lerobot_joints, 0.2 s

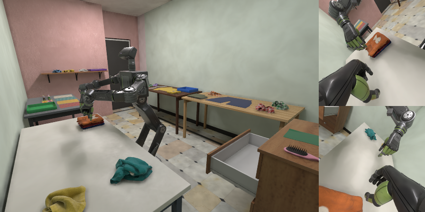R joints 68 48 -74 109 86 -58 -25, 447 -101 967, 9 -1 -100, 18 98 0, 31, tips 15 24 124, 21 69 125, 4 70 125, -12 70 122, -28 72 109. L joints 76 46 -81 98 101 -59 -48, 475 118 965, 10 1 -99, 1 100 1, 28, tips 15 -17 124, 15 -77 125, 7 -43 75, -10 -40 66, -21 -39 60. Torso joints 464. Base. Camera 709 1355 1370, -57 -78 -27, -80 60 -2
{"right_j1.pos": 68.5, "right_j2.pos": 48.0, "right_j3.pos": -73.5, "right_j4.pos": 109.3, "right_j5.pos": 86.4, "right_j6.pos": -58.5, "right_j7.pos": -25.4, "right_grip.pos": 32, "right_thumb_x.pos": 15.4, "right_thumb_y.pos": 23.7, "right_thumb_z.pos": 124.3, "right_index_x.pos": 20.5, "right_index_y.pos": 69.3, "right_index_z.pos": 125.5, "right_middle_x.pos": 4.4, "right_middle_y.pos": 70.0, "right_middle_z.pos": 125.0, "right_ring_x.pos": -12.5, "right_ring_y.pos": 70.0, "right_ring_z.pos": 121.8, "right_little_x.pos": -27.9, "right_little_y.pos": 71.8, "right_little_z.pos": 109.4, "left_j1.pos": 75.6, "left_j2.pos": 46.3, "left_j3.pos": -81.0, "left_j4.pos": 97.8, "left_j5.pos": 101.4, "left_j6.pos": -59.4, "left_j7.pos": -47.6, "left_grip.pos": 30, "left_thumb_x.pos": 15.3, "left_thumb_y.pos": -16.5, "left_thumb_z.pos": 124.2, "left_index_x.pos": 15.3, "left_index_y.pos": -76.6, "left_index_z.pos": 124.9, "left_middle_x.pos": 6.6, "left_middle_y.pos": -43.2, "left_middle_z.pos": 74.6, "left_ring_x.pos": -9.8, "left_ring_y.pos": -40.1, "left_ring_z.pos": 66.1, "left_little_x.pos": -21.5, "left_little_y.pos": -39.3, "left_little_z.pos": 59.8, "t1.pos": 463.9, "forward.pos": 0.0, "left.pos": 0.0, "turn_left.pos": 0.0}

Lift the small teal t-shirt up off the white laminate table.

{"right_j1.pos": 68.5, "right_j2.pos": 48.0, "right_j3.pos": -73.5, "right_j4.pos": 109.3, "right_j5.pos": 86.4, "right_j6.pos": -58.5, "right_j7.pos": -25.4, "right_grip.pos": 32, "right_thumb_x.pos": 15.3, "right_thumb_y.pos": 23.4, "right_thumb_z.pos": 124.3, "right_index_x.pos": 20.6, "right_index_y.pos": 70.0, "right_index_z.pos": 125.5, "right_middle_x.pos": 4.4, "right_middle_y.pos": 70.5, "right_middle_z.pos": 125.1, "right_ring_x.pos": -12.4, "right_ring_y.pos": 70.0, "right_ring_z.pos": 121.8, "right_little_x.pos": -28.3, "right_little_y.pos": 71.5, "right_little_z.pos": 109.4, "left_j1.pos": 75.6, "left_j2.pos": 46.3, "left_j3.pos": -81.0, "left_j4.pos": 97.8, "left_j5.pos": 101.4, "left_j6.pos": -59.4, "left_j7.pos": -47.6, "left_grip.pos": 29, "left_thumb_x.pos": 15.2, "left_thumb_y.pos": -16.2, "left_thumb_z.pos": 124.3, "left_index_x.pos": 15.4, "left_index_y.pos": -76.0, "left_index_z.pos": 124.9, "left_middle_x.pos": 6.6, "left_middle_y.pos": -43.2, "left_middle_z.pos": 74.7, "left_ring_x.pos": -9.9, "left_ring_y.pos": -40.0, "left_ring_z.pos": 65.5, "left_little_x.pos": -21.3, "left_little_y.pos": -39.3, "left_little_z.pos": 59.8, "t1.pos": 463.9, "forward.pos": 7.9, "left.pos": 56.7, "turn_left.pos": 0.0}
